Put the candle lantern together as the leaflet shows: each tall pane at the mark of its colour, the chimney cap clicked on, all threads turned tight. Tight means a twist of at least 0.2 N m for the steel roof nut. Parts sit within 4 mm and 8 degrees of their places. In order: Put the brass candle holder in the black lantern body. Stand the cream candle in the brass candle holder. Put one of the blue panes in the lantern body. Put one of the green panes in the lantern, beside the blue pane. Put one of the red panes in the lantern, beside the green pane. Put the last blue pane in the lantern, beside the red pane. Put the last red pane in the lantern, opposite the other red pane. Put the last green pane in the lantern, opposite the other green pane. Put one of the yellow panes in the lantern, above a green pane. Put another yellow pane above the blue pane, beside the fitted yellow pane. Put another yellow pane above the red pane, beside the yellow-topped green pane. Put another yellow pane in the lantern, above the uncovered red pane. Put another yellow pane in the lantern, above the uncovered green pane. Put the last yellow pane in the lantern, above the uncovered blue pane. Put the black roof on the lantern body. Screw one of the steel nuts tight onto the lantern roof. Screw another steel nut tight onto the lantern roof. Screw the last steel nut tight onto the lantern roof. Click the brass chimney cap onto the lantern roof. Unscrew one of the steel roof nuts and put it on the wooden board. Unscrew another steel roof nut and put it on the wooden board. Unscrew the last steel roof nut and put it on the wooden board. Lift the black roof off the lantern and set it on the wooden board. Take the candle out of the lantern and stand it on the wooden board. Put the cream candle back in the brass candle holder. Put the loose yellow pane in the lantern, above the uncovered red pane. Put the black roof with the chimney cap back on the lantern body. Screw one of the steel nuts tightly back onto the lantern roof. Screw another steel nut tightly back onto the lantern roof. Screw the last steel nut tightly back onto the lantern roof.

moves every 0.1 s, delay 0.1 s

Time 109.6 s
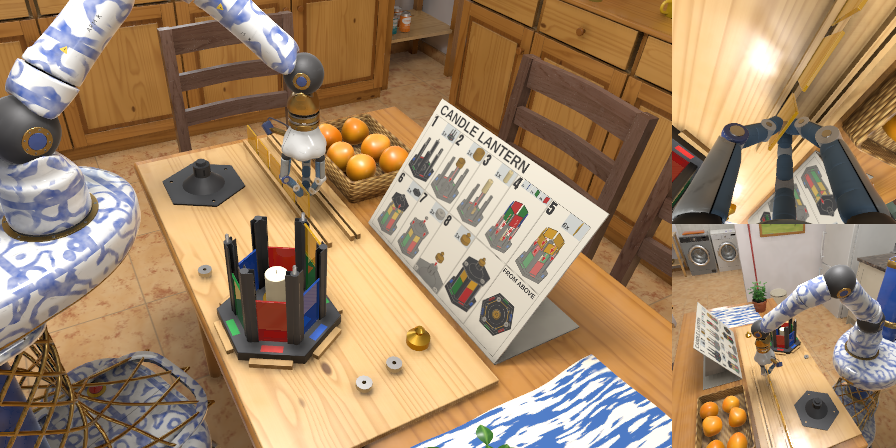C538 R488668499500600500589500545000t500491646i505504645m495504646e422559498

R501455483501507500500
R501460473502511500500
R502467467502514499500
R502471464502515499500
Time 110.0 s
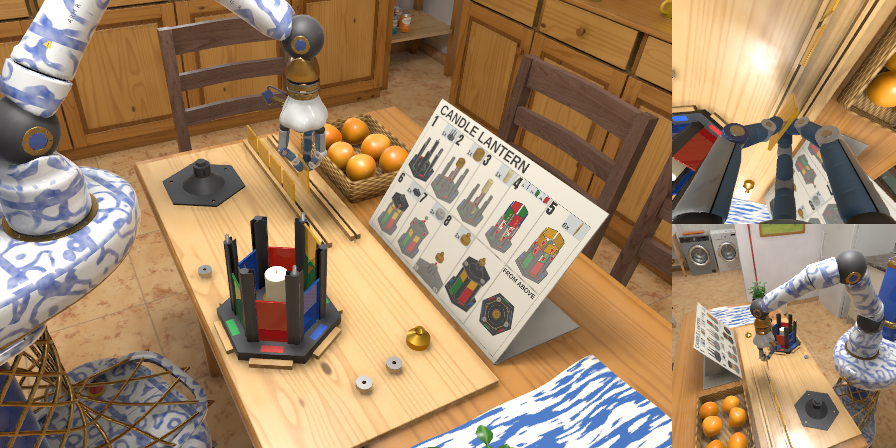C538 R488650492501600502593498535000t500491646i505504645m495504646e415551490

R501473464502515500500
R501474463502515500500
R502475463502515500500e497494488
R502474464502515500500e498496489
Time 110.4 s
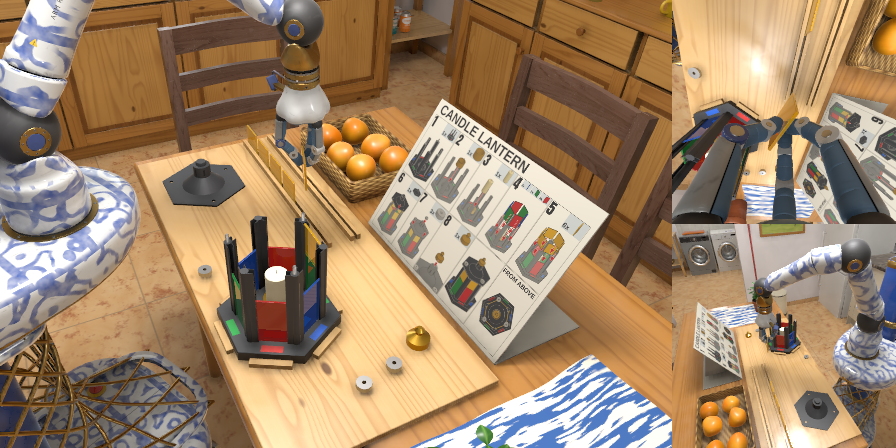C538 R489637476503600505599496513000t500491646i505504645m495504646e413546482

R502475464503515500500e499496487
R501477461503516500500
R502480460503516500500
R502486459503515500500
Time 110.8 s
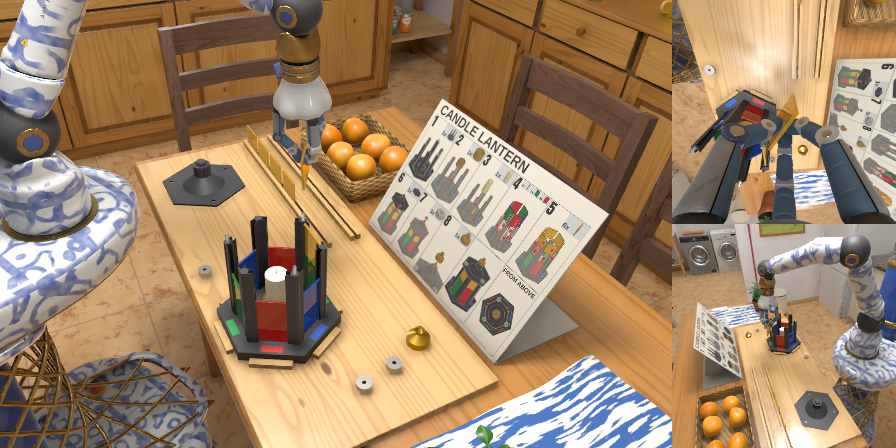C538 R490626459505599509599496489000t500491646i505504645m495504646e412544476

R501491457502515500500
R501495455502515500500
R501498455503515501500
R502499453503514501500
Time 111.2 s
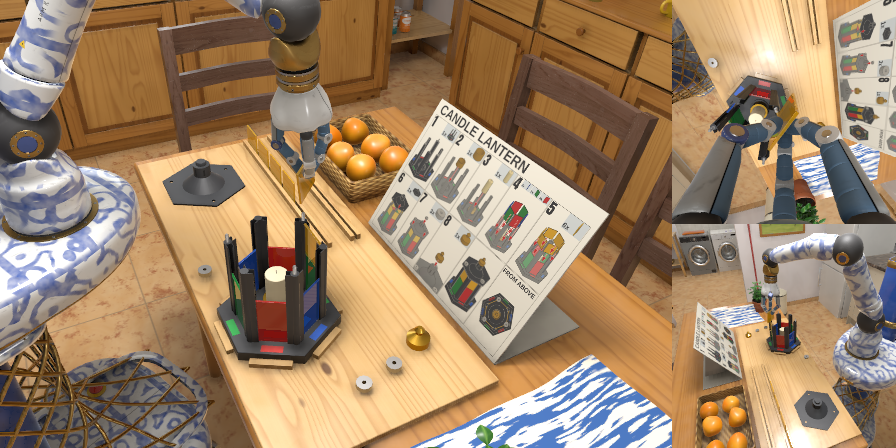C538 R491622440507599512594497466000t500491646i505504645m495504646e417545470

R502500452503513500500
R502506455502510500500
R501512463501506500500
R501514477500503500500
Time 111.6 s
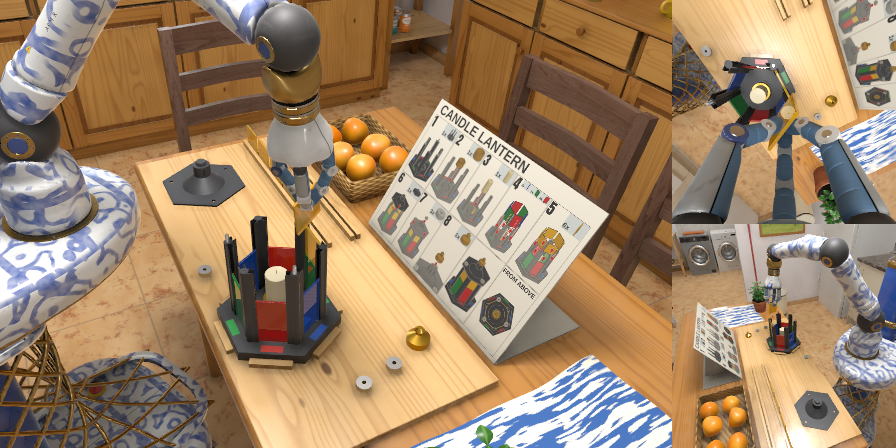C538 R493622420508599515586501449000t500491646i505505645m495504646e426550461

R500513490
R500508498
hold
hold
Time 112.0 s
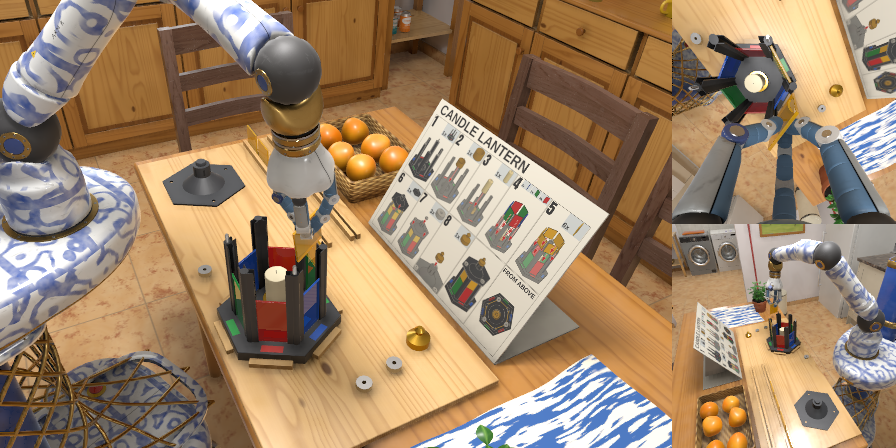C538 R493628413508598515585501447000t500491646i505505645m495504646e430553458

hold
hold
R500501500
R500503500e503502503
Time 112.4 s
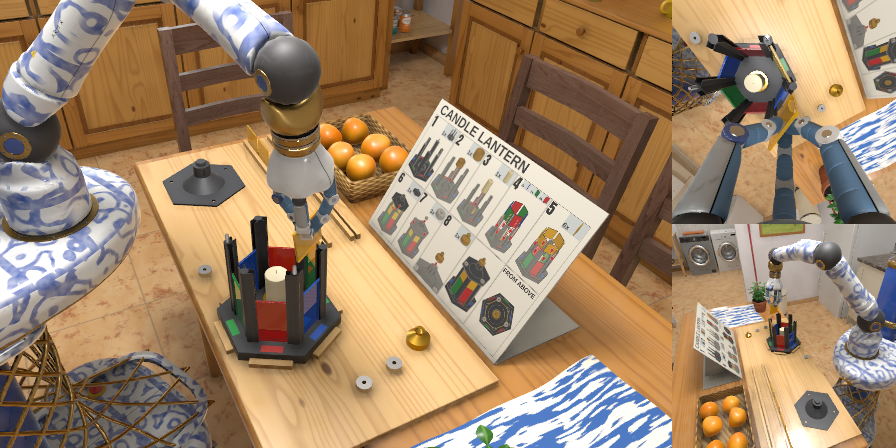C538 R493628413508599515585501447000t500491646i505505645m495504646e430553458

R500505501
R500505501
R500505501
R500505500
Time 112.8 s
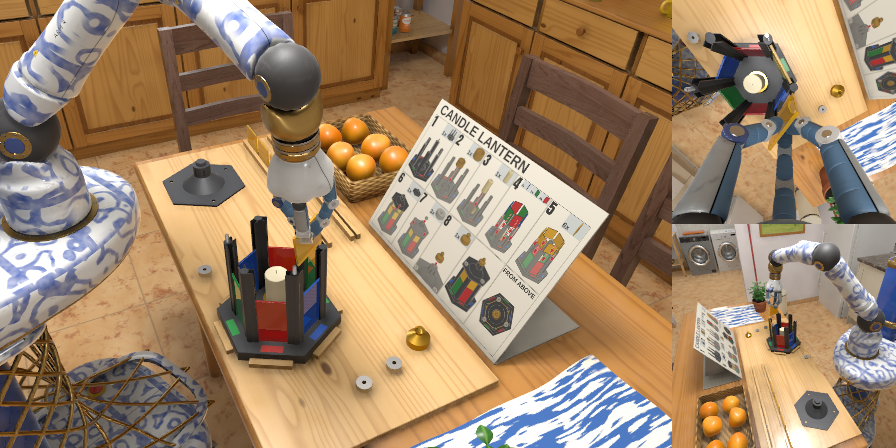C538 R493630414508599515585501447000t500491646i505505645m495504646e431553459

R500505500
R499505499
R499505498
R499505498
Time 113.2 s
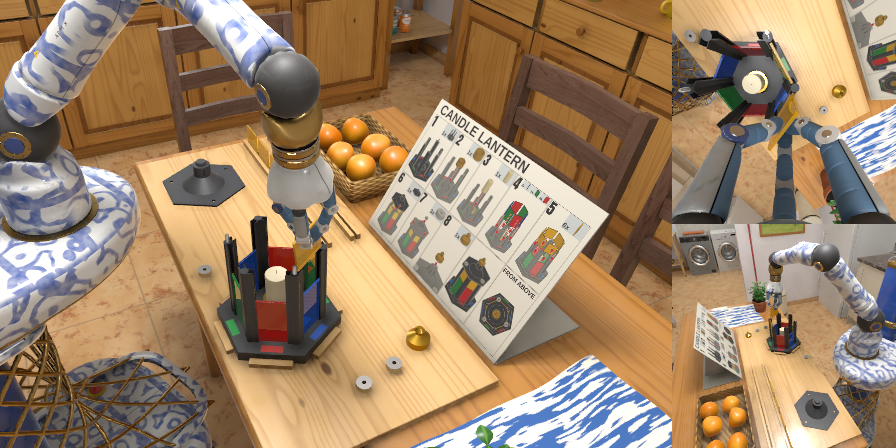C538 R493632414508598515585501447000t500491646i505505645m495504646e431554459

R499505499
R500505500
hold
hold
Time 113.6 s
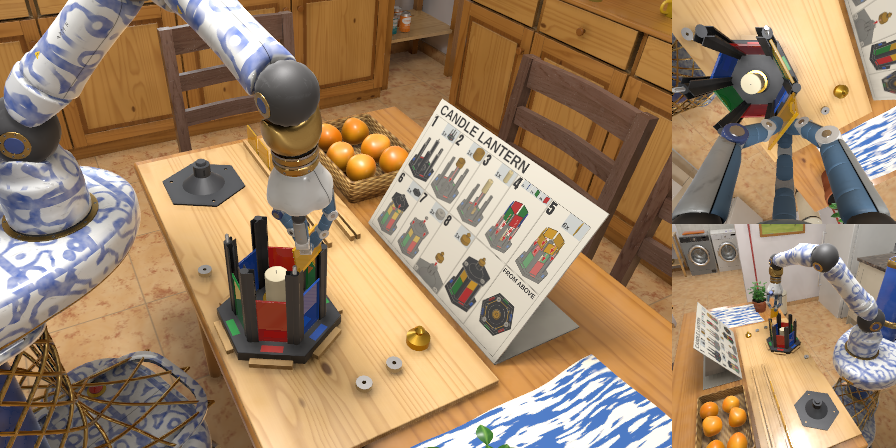C538 R493635413508598515585501447000t500491646i505505645m495504646e432554459

hold
R501502503496500502500
R503504505491499504500
R503508506490499505500
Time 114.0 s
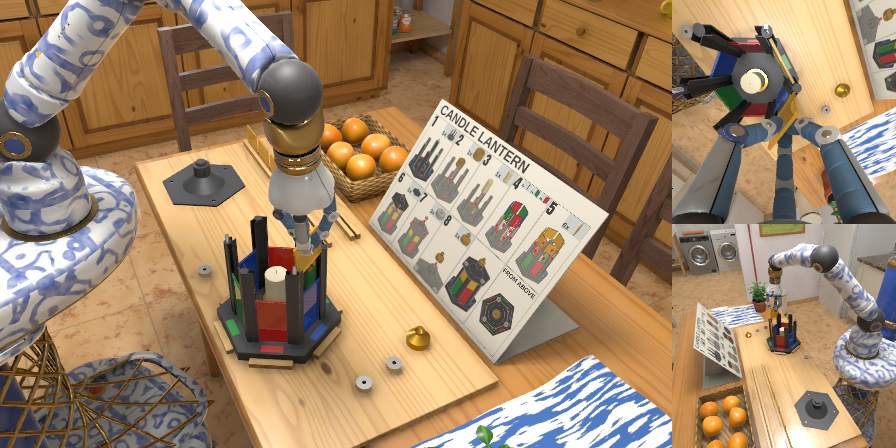C538 R494635414506599511585500447000t500491646i505505645m495504646e432555460

R502512505491499505500
R501518503
R500521501t500522486i475484479m525485478
R499519499t500508496i491494494m509494494
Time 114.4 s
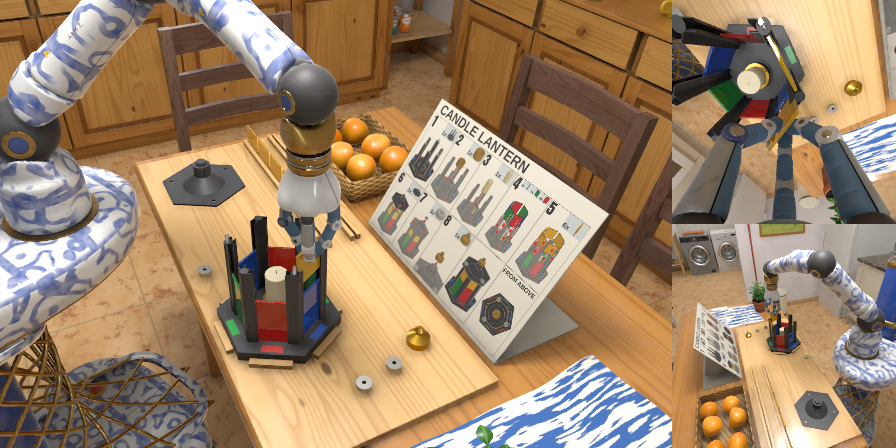C538 R494642415501600501585499448000t500491646i505505645m495504646e435557466

R500515500t500499500i501500500m499500500
R499508500t500499500i501500500m499500500
Rt500498500i501500500m499500500
Rt500498499i501500499m499500499
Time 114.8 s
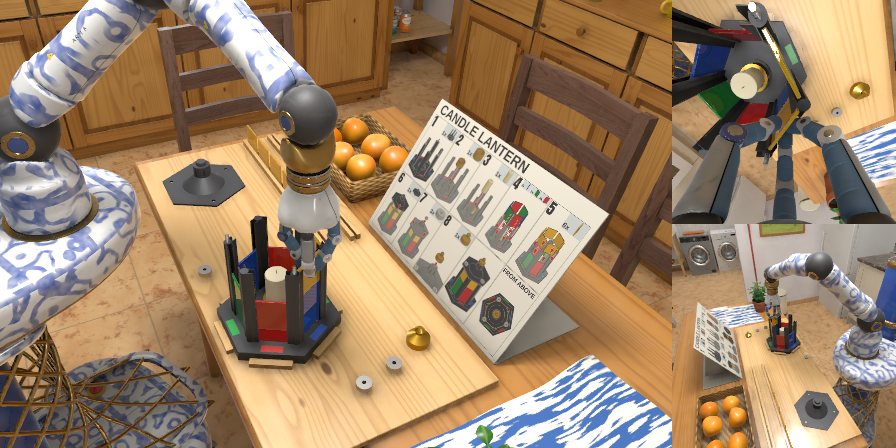C538 R494648415501600501585499448004t500489647i506506646m493506647e437559466

Rt500496499i505501499m495502499
Rt500496500i507501500m494502499
Rt500498501i508501501m493502500
R500499500t500498501i508502501
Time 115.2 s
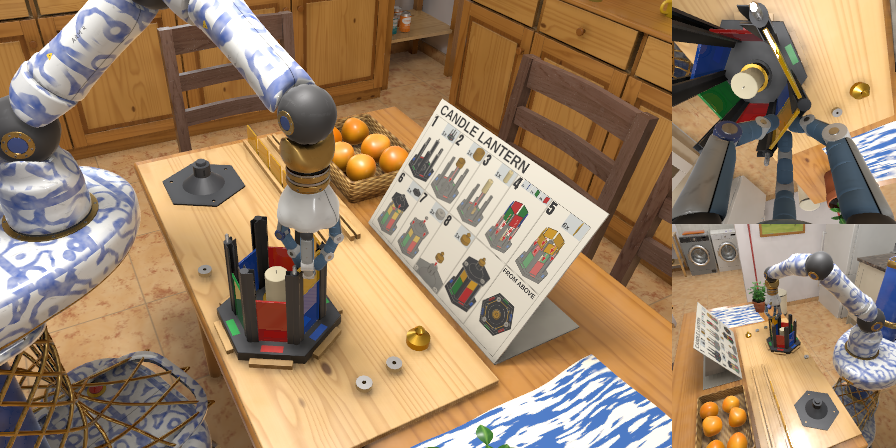C538 R494647415501600501585499448013t500485646i511508646m488508646e437559466

R501493500t500495500i510504500m494502500
R501484501i505503500m496502500
R500473505t500496500i502501501
R499465512500499500500e487490508
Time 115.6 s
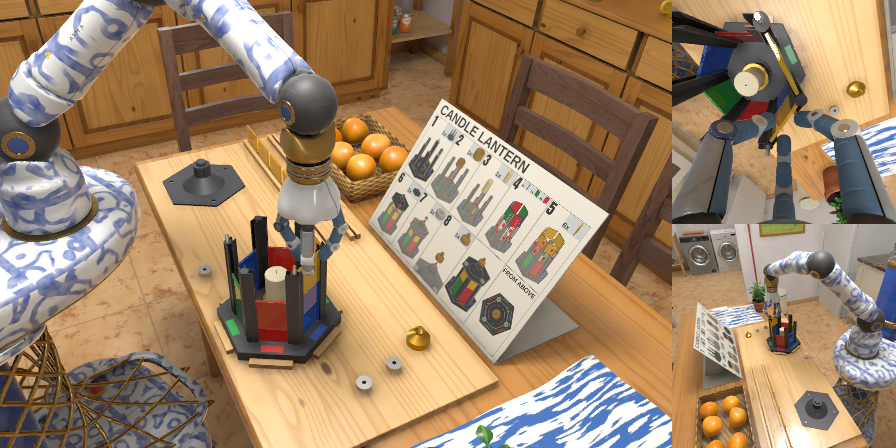C538 R494642416501600501585499448026t500480646i520511646m483510646e435558466

R496472527500496501500i499500500
R494484543500493501500
R493494550500489500500
R493501552500486500500
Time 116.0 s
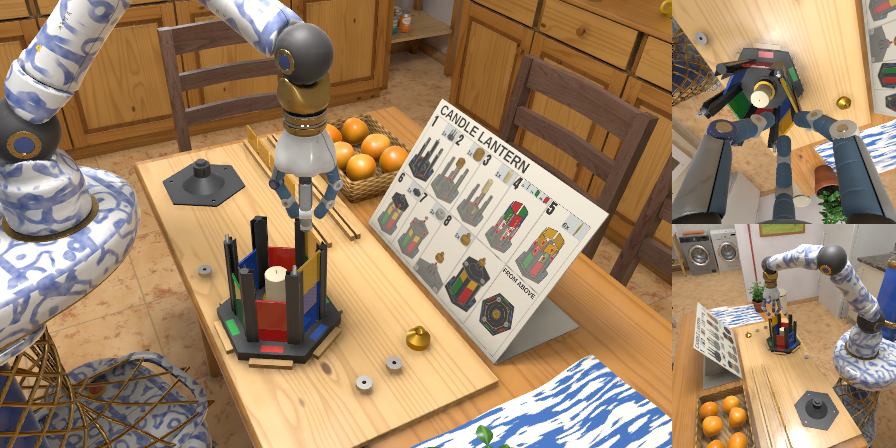C538 R492632430502600501589499455026t500479647i519511646m482510646e427552472

R493505553500484501500
R493506553500483501500
R493509551500483501500
R493513550500482501500
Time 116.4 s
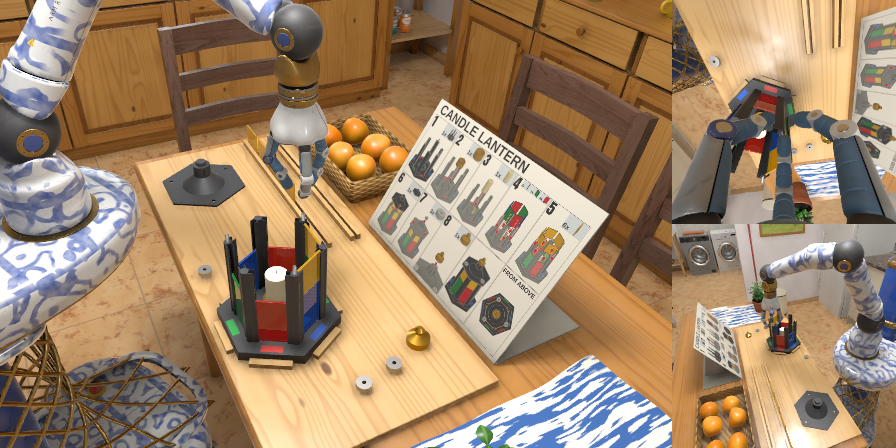C538 R488635453501600500598499478026t500479647i519511646m482510646e417547479

R493516550500482500500e490499515
R493518550501483500500e492501516
R493519549501483501500
R493520548500483501500
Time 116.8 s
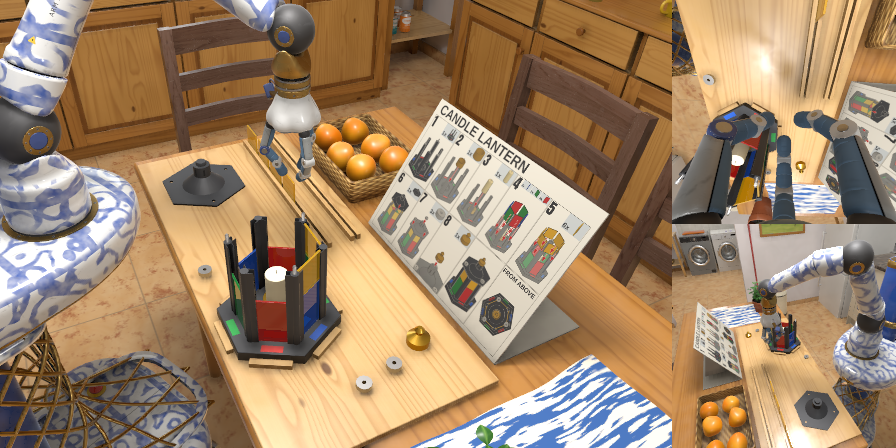C538 R484642475501600500600499505026t500479647i519511646m482510646e411547486

R493520548500482500500
R493519549501483500500
R493519549501484500500
R493519548500485500500
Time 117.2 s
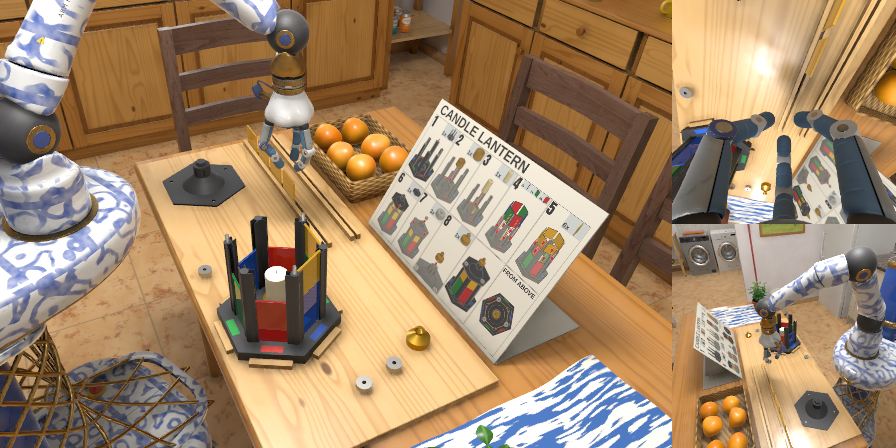C538 R481651497500600500595500531026t500479647i519511646m482510646e410549493

R494520543500489500500
R495521536501493500500
R497519523
R499515510
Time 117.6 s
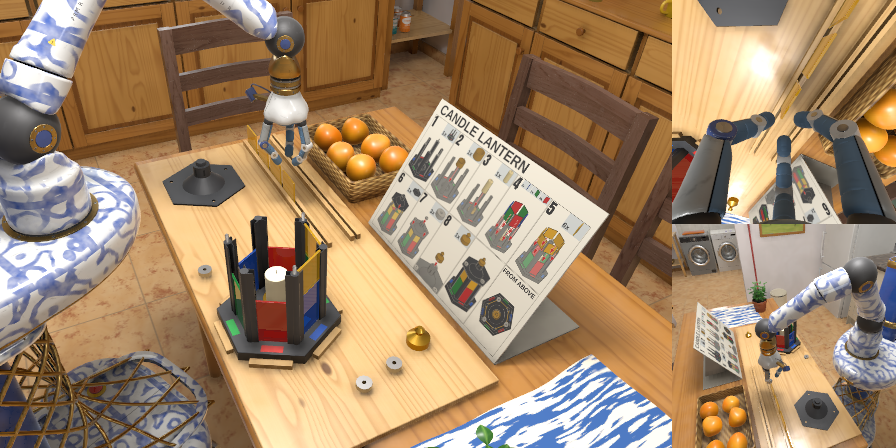C538 R478660514500600500589500545026t500479647i519511646m482510646e411554501

R499508503
hold
hold
hold
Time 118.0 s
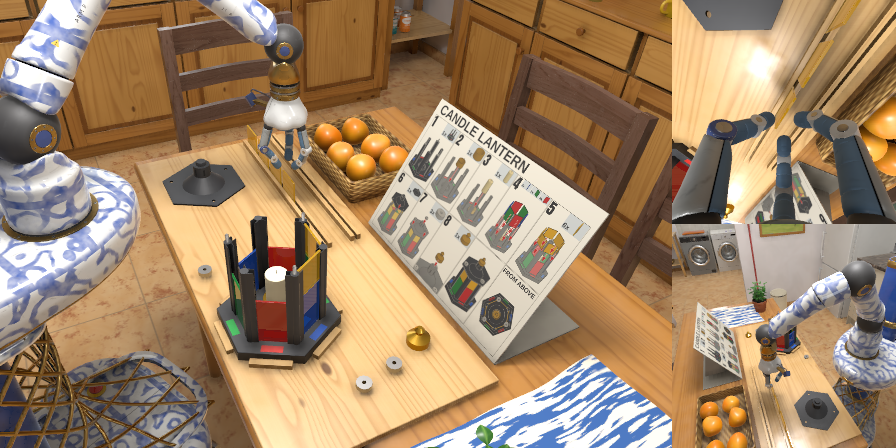C538 R477663516500600500589500545026t500479647i519511646m482510646e412556503

hold
R501505500t500505500i496498500m503498500
R503511500e504508507
R504519500t500505500i496498500m503498500
R503524501t500505500i496497500m504498500
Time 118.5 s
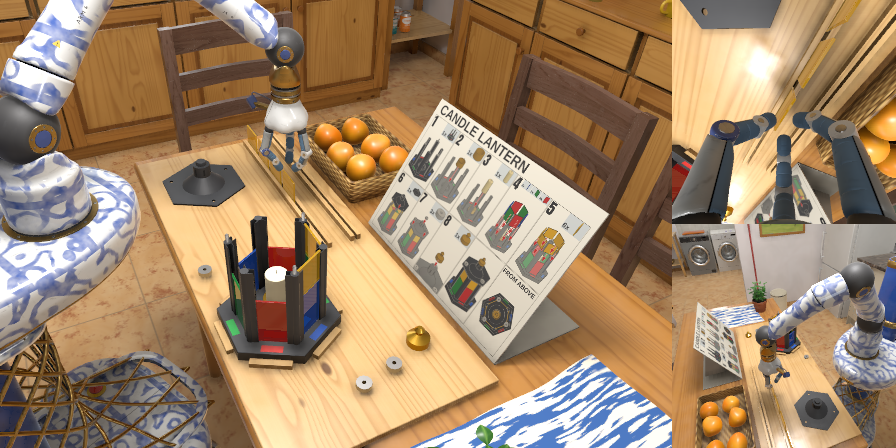C538 R478666516500600500589500545021t500483647i516510647m484509646e413558504

R502521500t500505500i496497500
R500514500t500505500i496497500m504498500
R499507499t500505500i496498500m504498500
Ri496498500m504498500
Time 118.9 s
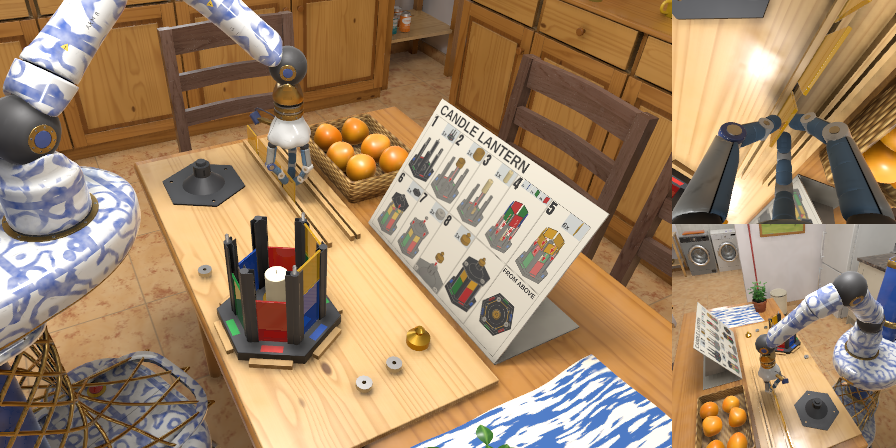C538 R479674516500600500589500545011t500488647i512507647m487507646e416562506

R500500500t500500499i501500500m504497500
Ri501500499m504497500
Rm505496499
Ri499499499m501499499
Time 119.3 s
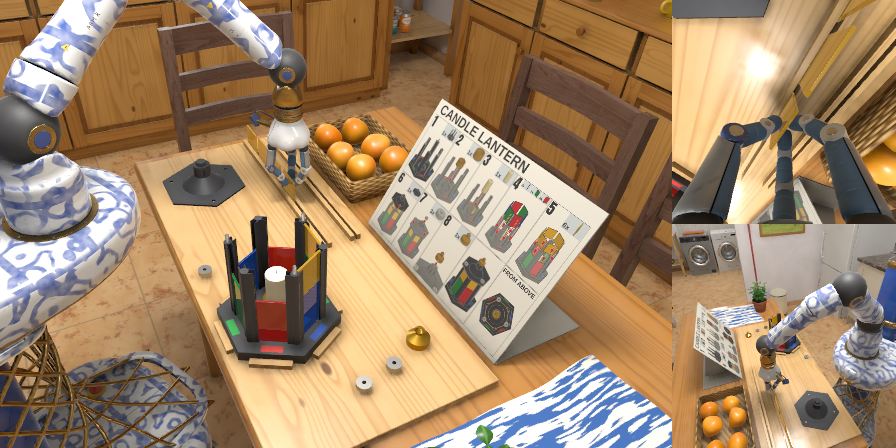C538 R479675516500600500589500545008t500488647i511507647m491506647e416562506

Rt500512494i486492492m513492491
Rt500523487i474485481m524485480
R500498500t500529480i469481472m530480470
R501492500m529481472
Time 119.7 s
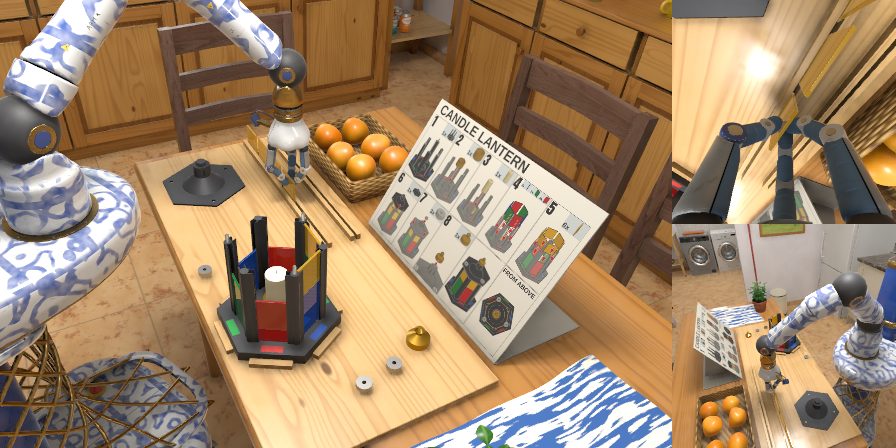C538 R479675516500600500589500545001t500490646i506505644m495505645e416562506

R501484500t500527481i472482474m528481473
R500471500500499500500t500526482m529481472
R501460497500498500500
R500455488500494501500
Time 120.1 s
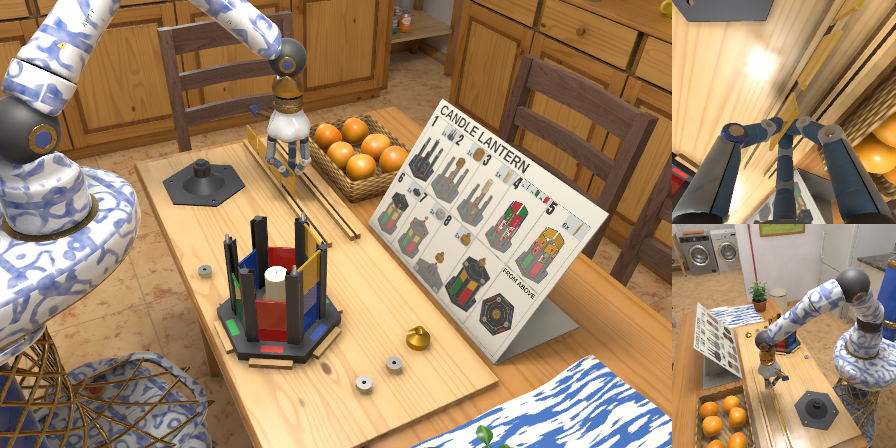C538 R479668516500600500589500545000t500491645i505505644m495505645e414559504

R501457477500489502500
R501466470500486503500
R501475466500484503500
R501479464500484503500
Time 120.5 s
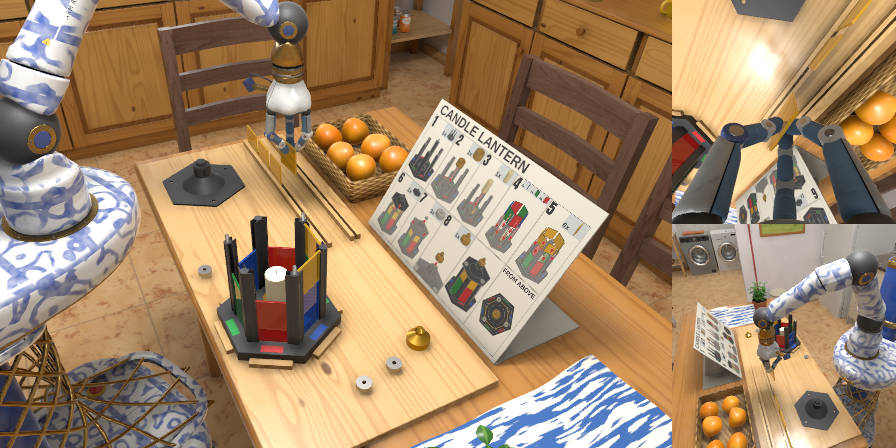C538 R479650507498600501582501558000t500491645i505505644m495505645e410550494

R501480463500484503500
R501481463500483503500
R501481464500483503500
R501481464501484503500e502496486
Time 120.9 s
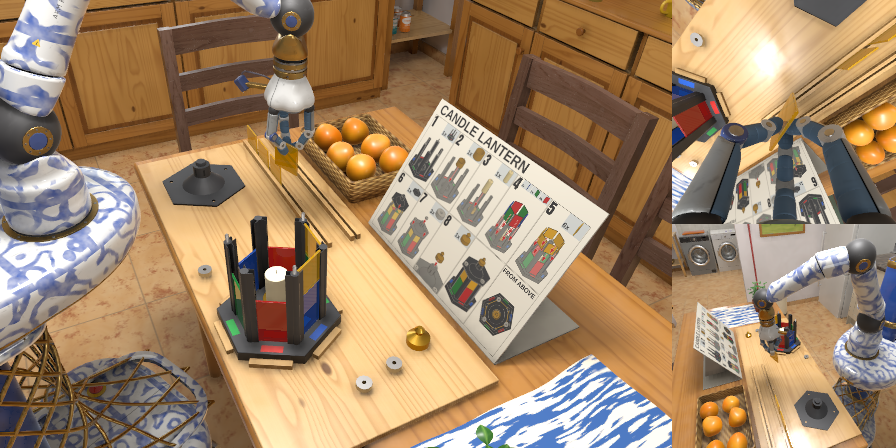C538 R480641491495600500564503577000t500491645i505505644m495505645e410545485

R501481464501484503500
R501481464501484503500
R502481463501484503500
R502481463501484503500
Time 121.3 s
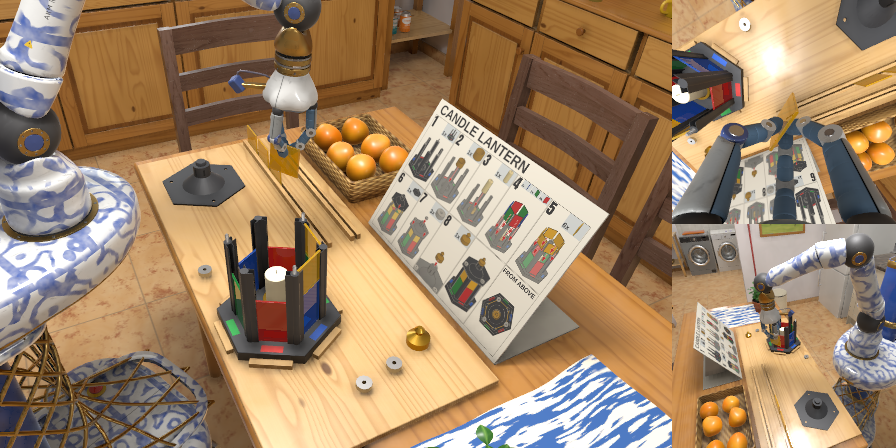C538 R481632475491600500543504590000t500491645i505505644m495505645e410543478

R501481464502484503500
R501483462502484502500
R501487459502484502500
R501496458501487502500
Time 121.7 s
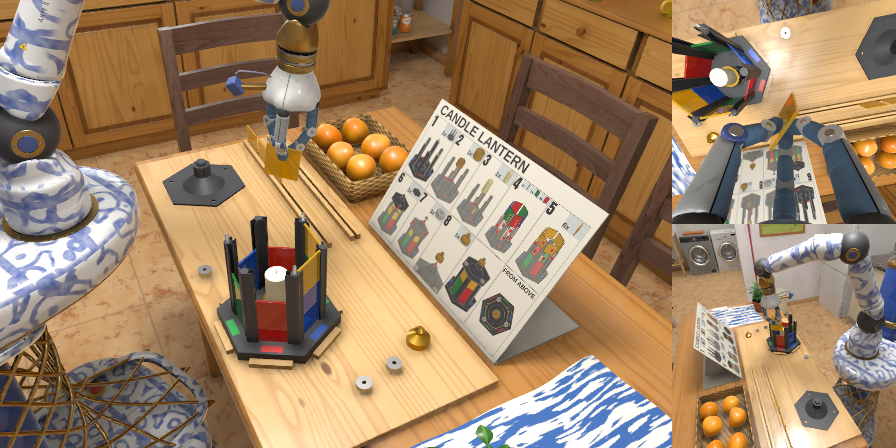C538 R482624458487599500519502598000t500491645i505505644m495505645e412543471

R501506461501491502500
R501512475
R500514490500499500500
R500509498
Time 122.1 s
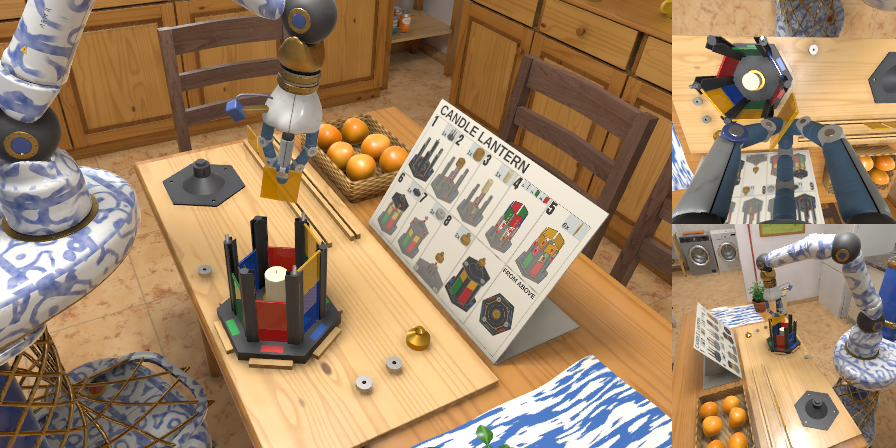C538 R482625442484599501505500600000t500491645i505505644m495505645e418545466

hold
hold
hold
hold
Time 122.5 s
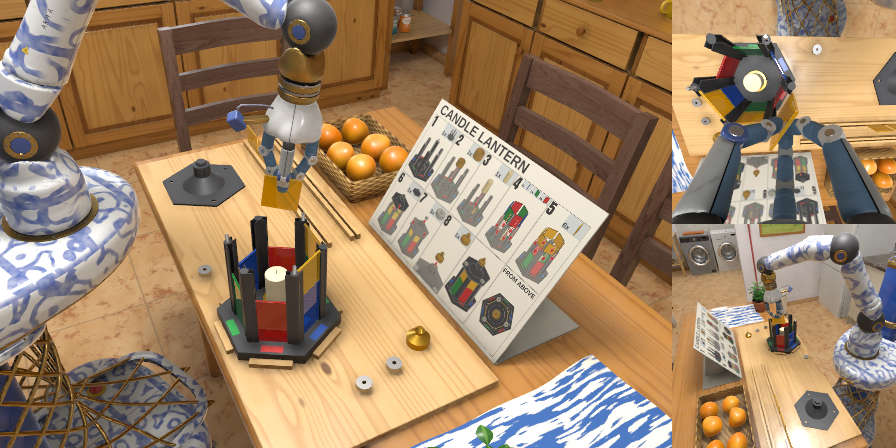C538 R483628442484599500505500600000t500491645i505505644m495505645e418545466

hold
R499501500
R499503499
R500505499
R500505499
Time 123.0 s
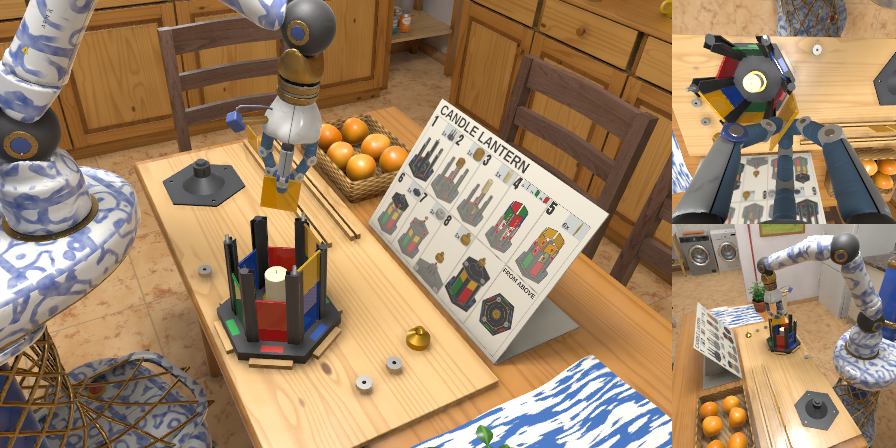C538 R482628441484599500505501600000t500491645i505505644m495505645e418545466

R500505499
R500505500
R500505500
R500505500
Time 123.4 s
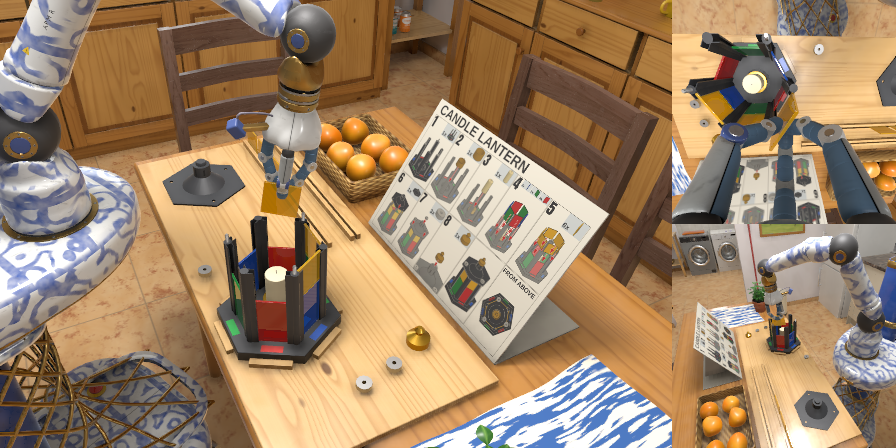C538 R482631441484599500505501600000t500491645i505505644m495505645e419546466

R501505500
R502505500
R501505500
R500505500
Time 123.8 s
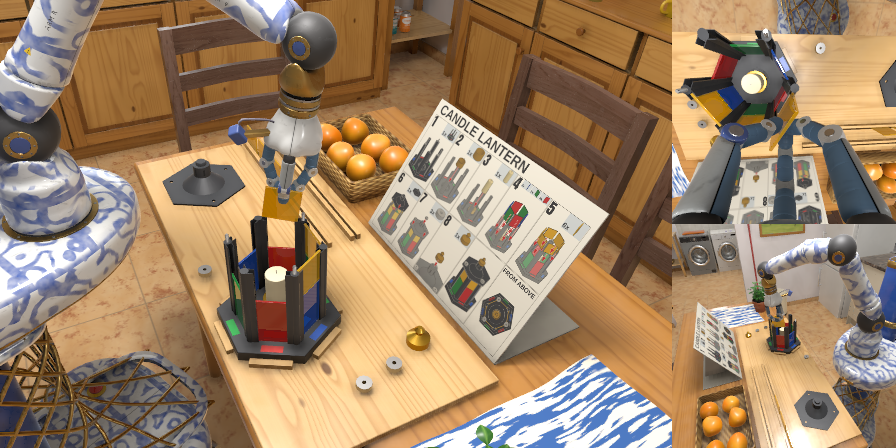C538 R483633441484599500505501600000t500491645i505505644m495505645e420546466

R499504500
hold
hold
R498502500499500496500
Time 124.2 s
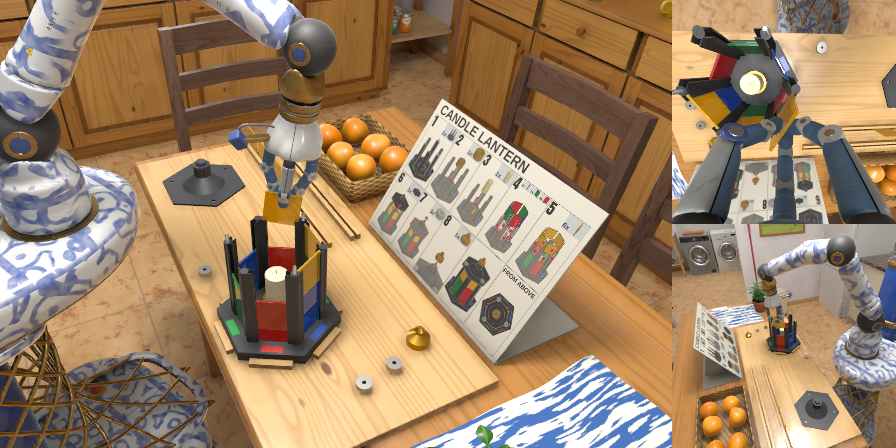C538 R483635441484599500505501600000t500491645i505505644m495505645e421547466

R495504500499500491500
R494507500500501490500
R495512500500501492500
R497517500499500495500
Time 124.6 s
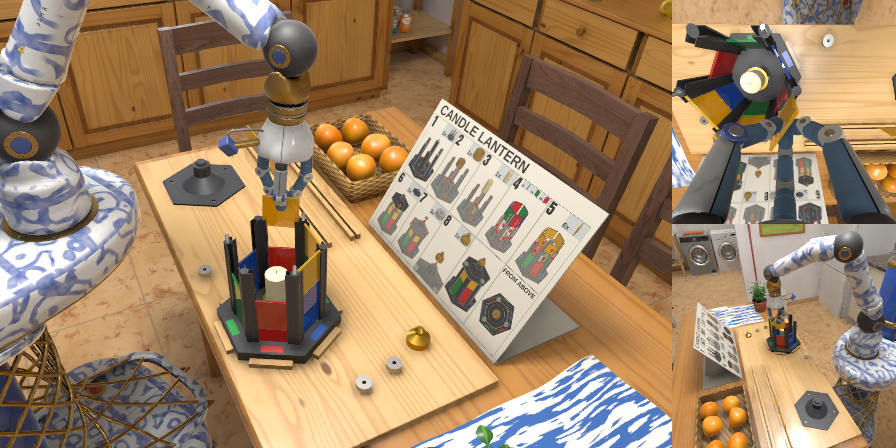C538 R481637441495600500506500600000t500491645i505505644m495505645e415543466

R498521501t500520487i478486482m523485480
R499519500t500507496i492495495m509494494e509505505
R499514499t500499500i501500500m499500500
R499507500t500499500i501501500m499501500
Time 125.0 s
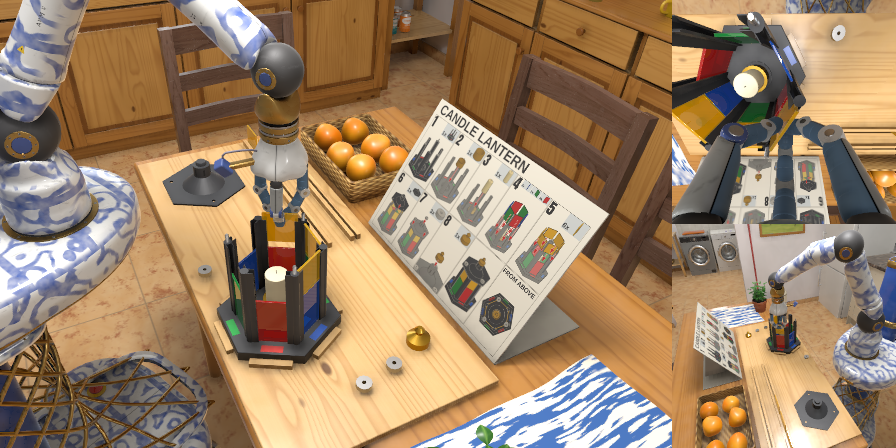C538 R481646441499600499506501600000t500491646i505505644m495505645e416544466

R499502500t500499500i501501500m499501500
Rt500499499i502501499m499501499
R500500500t500499499i501500499
Rt500499499
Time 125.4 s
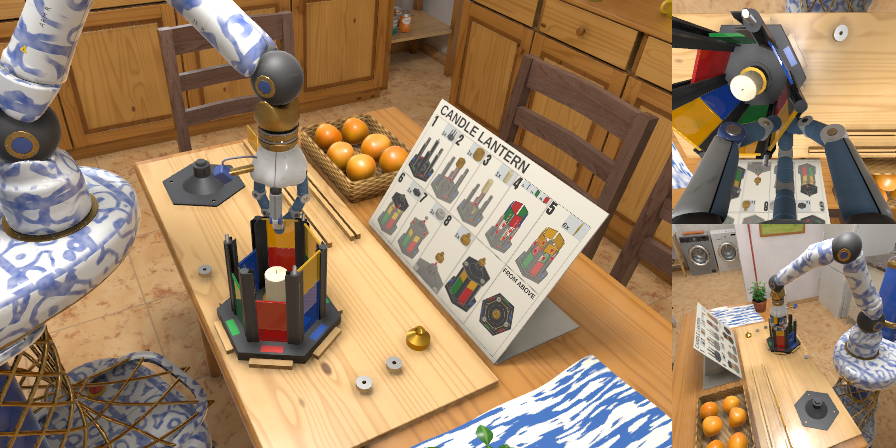C538 R481648441499600499506501600006t500488646i508507644m493507645e416544467

R500499500t500498500i501500500m498501500
R500493500t500493501i507503502m492503501
R500485500t500493501i508503502m491503501
R500474502i508503502m492503502
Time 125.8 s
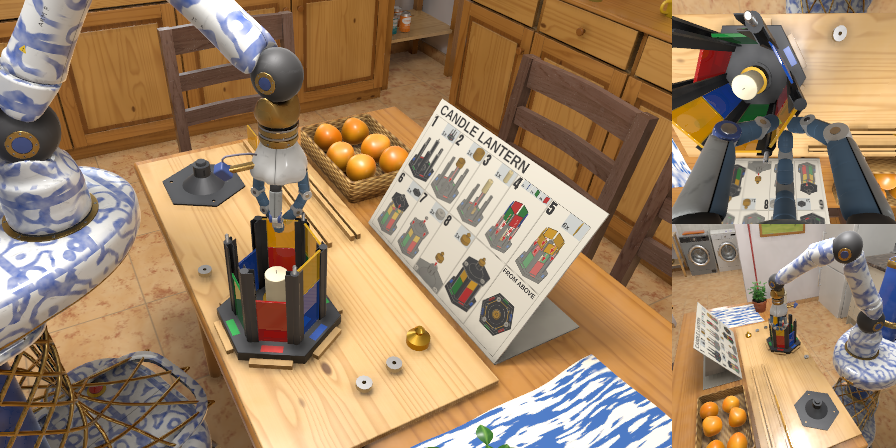C538 R481645441499600499506501600014t500483646i511508645m489508645e416544467

R500467508500501500500
R498475523500504500500t500499500i503501501m497501501
R496488538500507501500
R496501546500512500500
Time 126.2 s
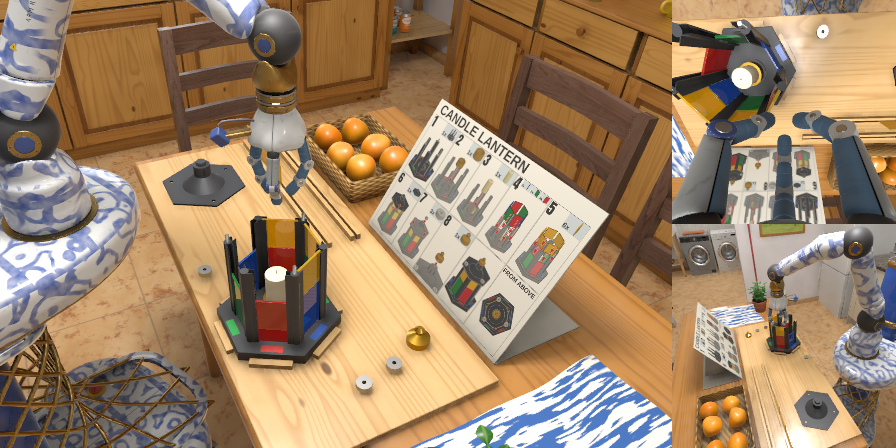C538 R480634448499600499510501600025t500480646i517510646m483511647e409540467

R495510547500515500500
R495513546500517500500
R495514546500517500500
R495514545501517500500
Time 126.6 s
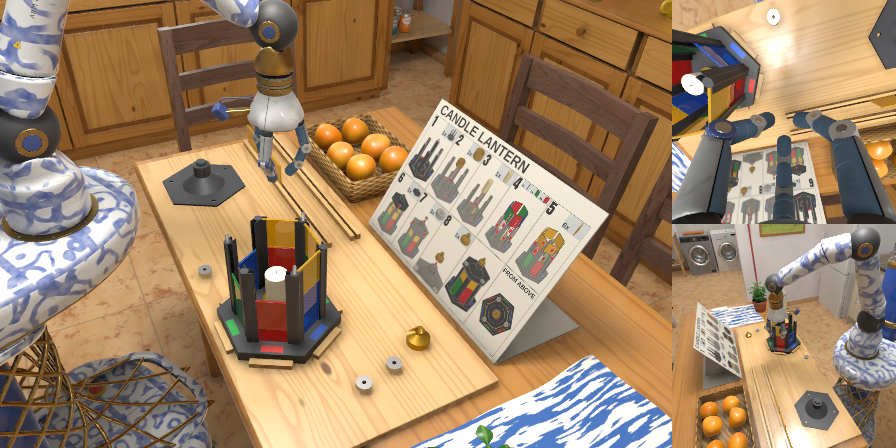C538 R477638469499600499533501594026t500479646i518510646m482511647e406540472

R494514544501518500500
R495515544500518499500
R495514545500517499500
R495514545501517499500
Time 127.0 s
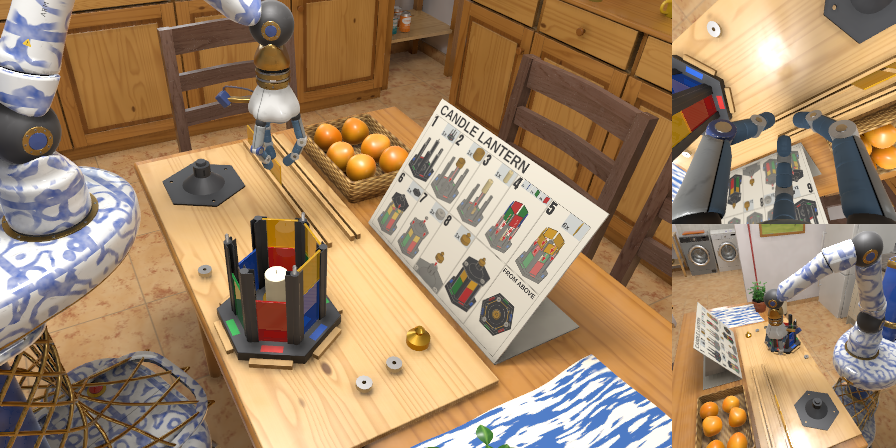C538 R474645489499600499557501582026t500479646i518510646m482511647e405542480

R495514544501517500500e499510526
R495514544501518500500
R496514545500518499500
R495514545500516499500
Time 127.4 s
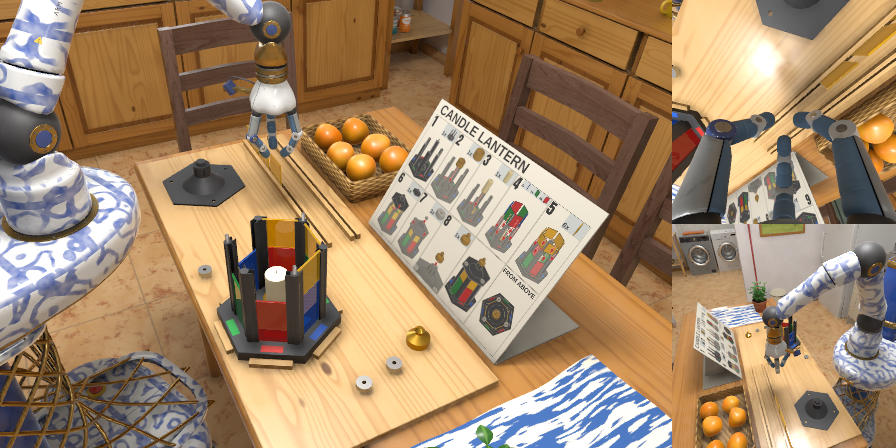C538 R472651509499600499577501564026t500479646i518510646m482511647e405546492

R495515546501515499500
R496517542501512499500
R497518534501507499500
R498517522501503500500
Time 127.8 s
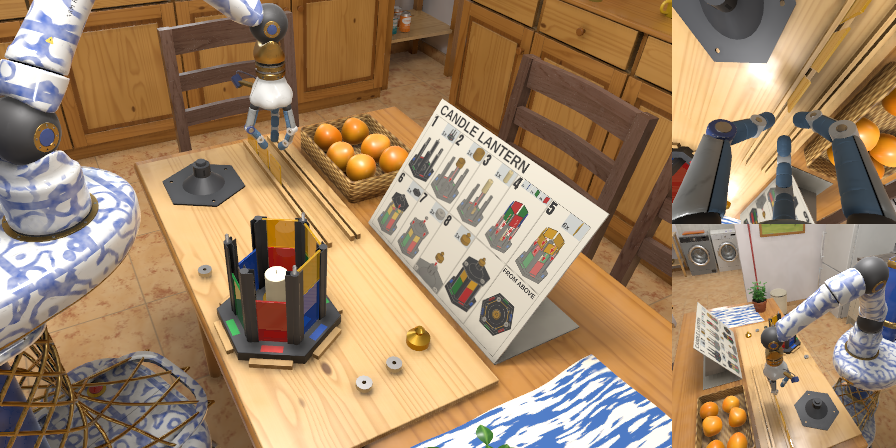C538 R469659528500600499588501547026t500479646i518510646m482511647e404553503

R499514510501501500500
R500507503
hold
hold
